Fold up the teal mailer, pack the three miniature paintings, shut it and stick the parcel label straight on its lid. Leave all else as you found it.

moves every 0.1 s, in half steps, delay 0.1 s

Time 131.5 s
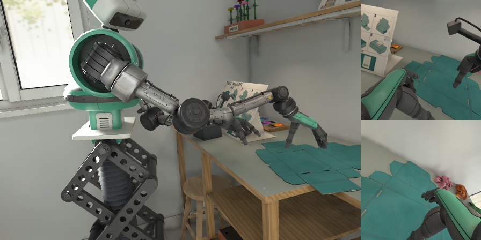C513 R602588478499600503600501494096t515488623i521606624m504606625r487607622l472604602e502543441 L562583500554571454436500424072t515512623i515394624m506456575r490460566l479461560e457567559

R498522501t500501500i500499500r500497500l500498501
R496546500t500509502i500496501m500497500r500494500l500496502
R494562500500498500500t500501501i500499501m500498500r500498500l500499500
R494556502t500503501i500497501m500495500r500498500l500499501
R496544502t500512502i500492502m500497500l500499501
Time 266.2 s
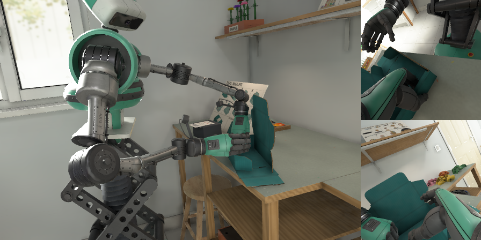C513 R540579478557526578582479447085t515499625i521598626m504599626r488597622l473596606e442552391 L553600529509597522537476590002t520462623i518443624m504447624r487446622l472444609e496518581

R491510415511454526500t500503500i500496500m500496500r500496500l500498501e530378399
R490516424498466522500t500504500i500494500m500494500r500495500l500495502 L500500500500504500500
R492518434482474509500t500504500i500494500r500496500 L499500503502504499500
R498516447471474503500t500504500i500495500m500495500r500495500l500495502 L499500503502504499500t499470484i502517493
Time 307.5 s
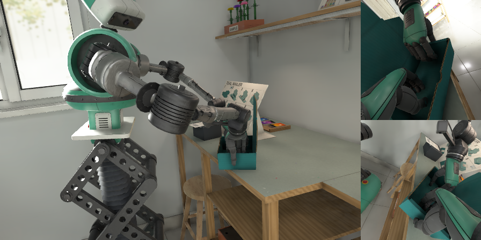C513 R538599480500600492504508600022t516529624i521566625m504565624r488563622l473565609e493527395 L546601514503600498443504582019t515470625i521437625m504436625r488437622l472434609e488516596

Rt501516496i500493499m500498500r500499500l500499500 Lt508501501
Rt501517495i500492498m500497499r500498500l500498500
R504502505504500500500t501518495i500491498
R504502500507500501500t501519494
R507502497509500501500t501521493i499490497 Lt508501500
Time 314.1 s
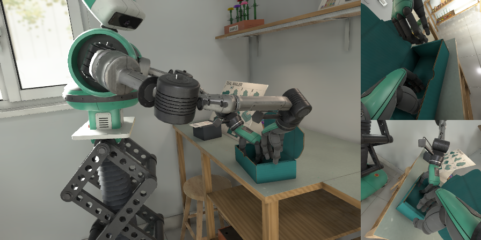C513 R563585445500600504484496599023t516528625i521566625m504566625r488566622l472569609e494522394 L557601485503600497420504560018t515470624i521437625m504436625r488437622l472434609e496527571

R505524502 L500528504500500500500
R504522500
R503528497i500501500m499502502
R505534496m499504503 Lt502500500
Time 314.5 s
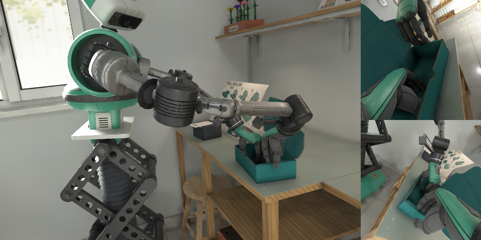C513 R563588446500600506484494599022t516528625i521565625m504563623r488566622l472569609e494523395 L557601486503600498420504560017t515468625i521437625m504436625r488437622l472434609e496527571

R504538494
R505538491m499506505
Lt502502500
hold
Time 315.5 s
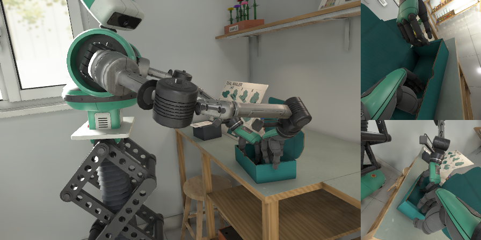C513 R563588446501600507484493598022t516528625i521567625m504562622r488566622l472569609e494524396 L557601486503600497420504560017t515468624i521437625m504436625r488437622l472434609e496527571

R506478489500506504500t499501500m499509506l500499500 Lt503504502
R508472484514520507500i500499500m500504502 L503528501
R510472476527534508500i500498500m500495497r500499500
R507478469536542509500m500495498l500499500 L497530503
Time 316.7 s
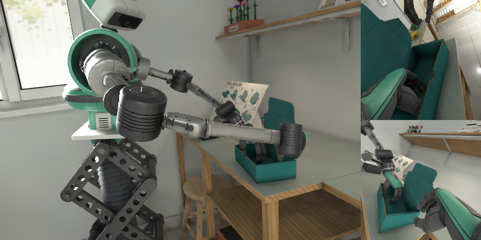C513 R567577435506582556554450568018t515530625i521563625m504564625r488564622l472566609e477525382 L557601485503600498420504560019t515471625i521437625m504436625r488437622l472434609e497527571

R528500489527544530500 Lt502500500
R527500487527544528500
R527498487527544528500
R526498489527546528500 L499530503t501499501
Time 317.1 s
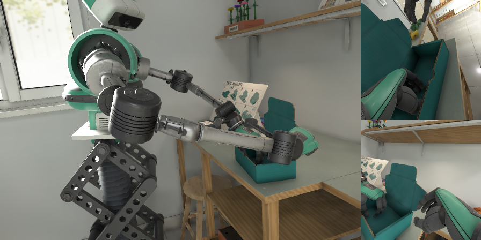C513 R573576433510573568580453538018t515530625i521563625m504564625r488564622l472566609e473525380 L557601485503600498420503560019t515471624i521437625m504436625r488437622l472434609e497527571

R526500489527546528500
R526500489527544528500
R526500489527544528500
R526500489527544528500 Lt502499500
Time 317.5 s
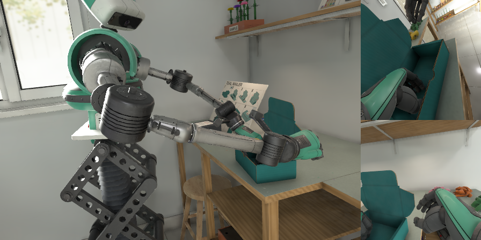C513 R578574431522561576595469498018t515530625i521563625m504564625r488564622l472566609e470524378 L557601485503600498420503560019t515471625i521437625m504436625r488437622l472434609e497527571

R526500489527544528500 Lt502498500
R526498489527544528500
R527498491529544527500 L500532504
R529500497531542522500
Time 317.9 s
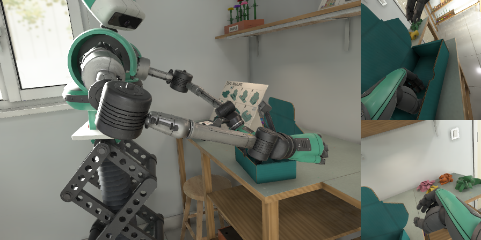C513 R583573429535551578593490464018t515530625i521563625m504564625r488564622l472566609e469521377 L557601485503600498420503560019t515471625i521437625m504436625r488437622l472434609e497527571

R535502505531536513500
R539506516533526497500
R544508518533522486500
R532514509524516486500 L499532503t502497500
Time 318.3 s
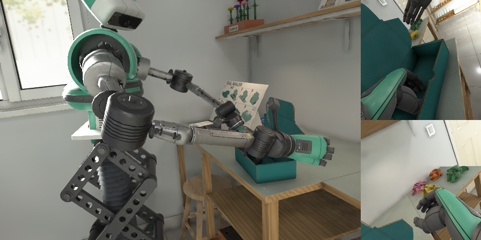C513 R589572432549536579585502447018t515530625i521563625m504564625r488564622l472566609e470528380 L557601485503600498420503560019t515470624i521437625m504436625r488437622l472434609e497527571

R518508501512510493500 Lt501497500
hold
hold
hold
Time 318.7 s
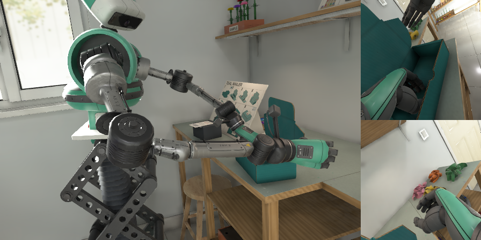C513 R592573433555528579582502442018t515530625i521563625m504564625r488564622l472566609e467541387 L557601485502600498420503560019t515470624i521437625m504436625r488437622l472434609e497527571

Lt502497500
hold
R506506498
R507508497
hold
R506504500
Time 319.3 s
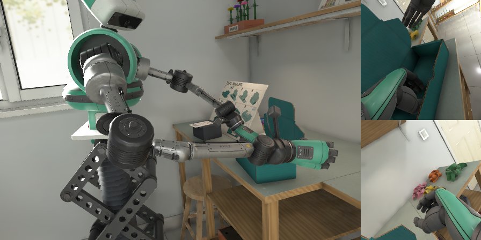C513 R592573433555528579582502442018t515530625i521563625m504564625r488564622l472566609e468542387 L557601485502600498420503560019t515470624i521437625m504436625r488437622l472434609e497527571

Lt502496500
R504504498500500500500
R504504498
hold
Lt503496500
Re497508503
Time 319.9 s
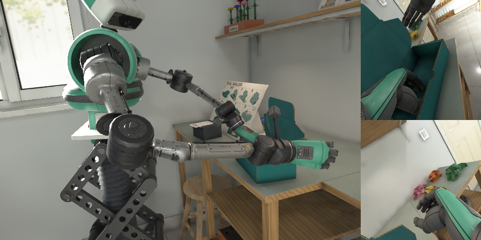C513 R592573433555527579582502442018t515530625i521563625m504564625r488564622l472566609e468542387 L557601485502600498420503560018t515470625i521437625m504436625r488437622l472434609e497527571

Le497510499
R504506500e496510506
Re496508506
R504506500501498502500e497510508
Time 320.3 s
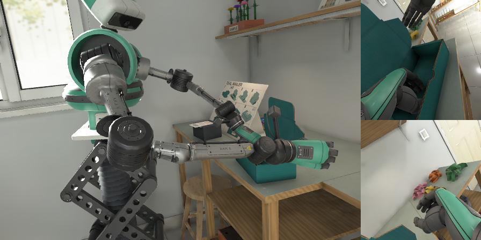C513 R592573433555527579582502442018t515530625i521563625m504564625r488564622l472566609e467544388 L557601485502600498420503560018t515470625i521437625m504436625r488437622l472434609e497526571

Re497510508
hold
Re494516511
Re492522516 Lt503496499
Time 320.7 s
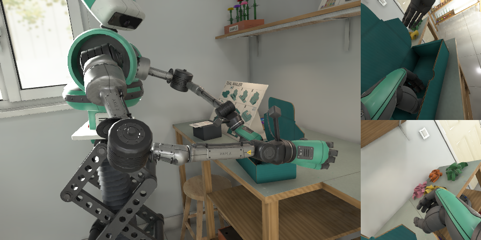C513 R592573432555527579582502442018t515530625i521563625m504564625r488564622l472566609e466545390 L557601485502600498420503560018t515470625i521437625m504436625r488437622l472434609e497526571

Re489528522
Re488532529
R504504498e485544543
Re485554558
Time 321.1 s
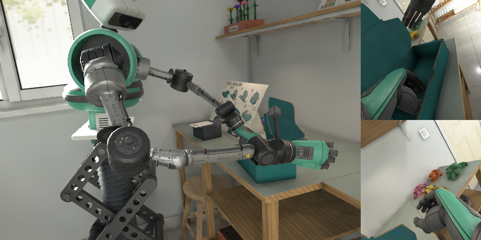C513 R592573433555527579582502442018t515530625i521563625m504564625r488564622l472566609e464552396 L557601485502600498420503560018t515470624i521437625m504436625r488437622l472434609e497526571

Re488558574
R505504496e493556587
Re497544581 Lt503497500
hold
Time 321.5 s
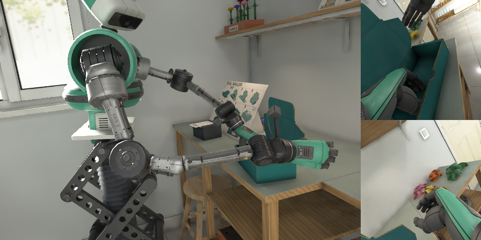C513 R592573433555527579582502443018t515530625i521563625m504564625r488564622l472566609e462563411 L557601485502600498420503560018t515470624i521437625m504436625r488437622l472434609e497526571

Lt503497501
R506504498
hold
R504506498500500500500
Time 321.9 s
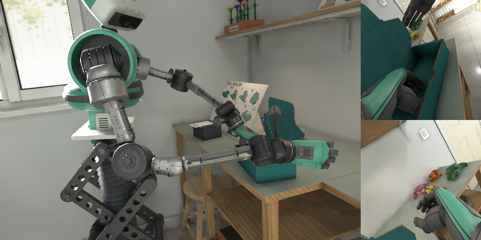C513 R592573433555527579582502442018t515530625i521563625m504564625r488564622l472566609e462563413 L557601485502600498420503560018t515470625i521437625m504436625r488437622l472434609e497526571

R502504504i500501500
R495504519
R484504530t500496500i500504500m500504500r500504500l500504500
R470504527i500504500
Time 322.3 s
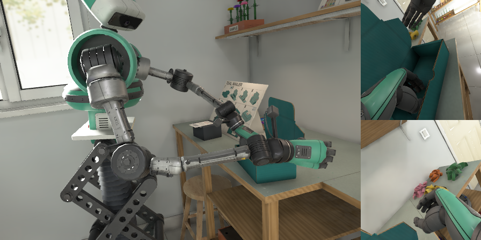C513 R591573435555527579582502443019t515530625i521564625m504564625r488564622l472566609e461564413 L557601485502600498420503560018t515470625i521437625m504436625r488437622l472434609e497526571

R465502519500496500500
R465502525500488500500t500489500i500505500m500505500r500505500l500505500 Lt503496499
R473502535500476500500t501487501i500503500m500503500r500503500l500503500
R483502544501464502500t502482501i500505500m500506500r500505500l500505500
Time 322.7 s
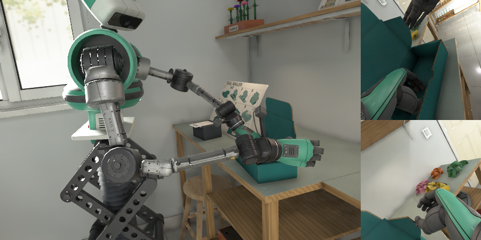C513 R583573439552527581584502446024t513530623i521570625m504570625r488570622l472572609e455565414 L557601485502600498420503560018t514469624i521437625m504436625r488437622l472434609e497526571

R495504545501458502500t502486501i500502500m500502500r500502500l500502500 Lt505497500
R504502546500456500500t502487501i500503500m500503500r500503500l500503500
R508502546502456499500t502492501i499500500m501500500r500501500l500500499
R509502544502460499500t502495501
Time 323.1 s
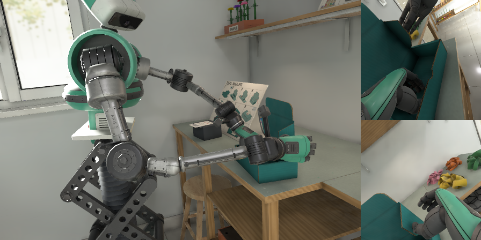C513 R581573450523527593597502475043t515515624i521573625m504573625r488574622l472576609e463562409 L557601485503600498420503560017t514469624i521437625m504436625r488437622l472434609e497526571

R511504541501466502500t500504500i500495500m500496500r500495500l500496500
R510502535501472502500t500506500m500496500 Lt505498501
R510502528500478500500t499511500i500495500m500496500r500495500l500494500
R508504520500484500500t500506500i500499500m500501500r500495500l500494500
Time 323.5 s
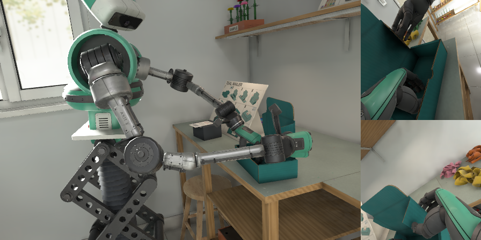C513 R581573457505526596600502494036t515518625i521569625m504570625r488570622l472572609e470560411 L557601485503600498420503560017t515469624i521437625m504436625r488437622l472434609e497526571

R509506516500488500500t500505499i500497499m500499500r500499500l500495500 Lt505499500
R509506511499492503500t501505499i500497499r500498499
R508504510499492503500r500498499
R508504508500492500500t500505499i500496500m500497500r500499500
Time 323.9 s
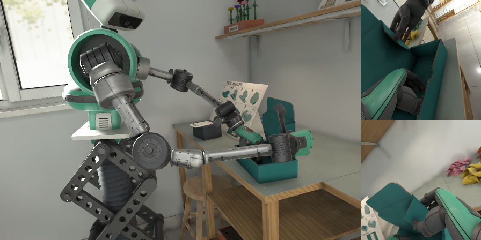C513 R582573460497526596600503503028t516524624i521566625m504569625r488568621l472566609e475558413 L557601485503600498420503560017t515469624i521437625m504436625r488437622l472434609e497526571

R506504508500492500500
R506504508t500505499m500497499
Rt499505499i500496499m500497499r500499500l501499500 Lt505499501
Rt500506499i500495499
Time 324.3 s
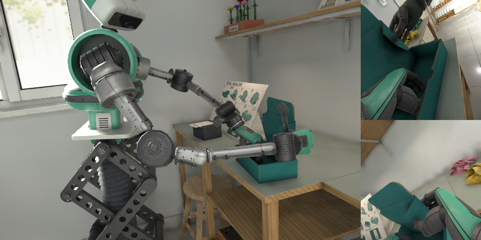C513 R582573461492526596600502507023t516527623i521564625m504566625r488568622l472567609e478557414 L557601486503600498420503560018t515469624i521437625m504436625r488437622l472434609e497526571

Rt500506499i500495499m500498500r500498500l500498500
R506504498t500504499i500496499
R507504497m500498500 Lt505500501
R509504496t500503500r500499500l500498500
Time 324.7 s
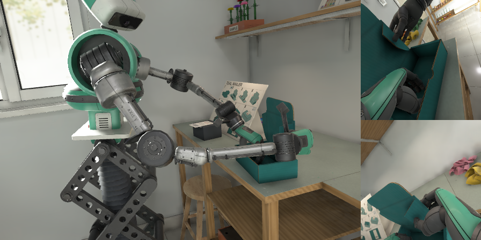C513 R582573461493526596600502507019t515529623i521562625m504564624r488566622l472565609e478557414 L557601486503600498420503560017t515469624i521437625m504436625r488437622l472434609e497526571

R505504487500504500500t500502500i500498500m500499500l500499500
R494502466500512500500t500501500i500500501m500501500r500501500l500501500
R480502441498520501500t500500499i500501500
R466500423494522500500t500499500i500501500m500502500r500502500l500502500
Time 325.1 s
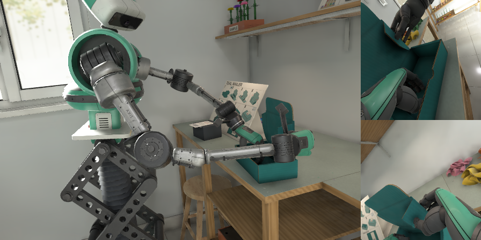C513 R581573455500527596600502500021t515528623i521563626m504565625r488567622l473565609e473558411 L558601486503600498420504560018t515469625i521437625m504436625r488437622l472434609e497526571

R453500418484520502500t500501500i500499499m500498499r500498500l500499500
R440496423474516504500t501500500i500499499m500499499r500499500l500501500 Lt504501500
R430494440461510505500t500493500i500508500m500507500r500507500l500509500
R419492462451504507500t500486501i500515501m500513501r500511500l500513500
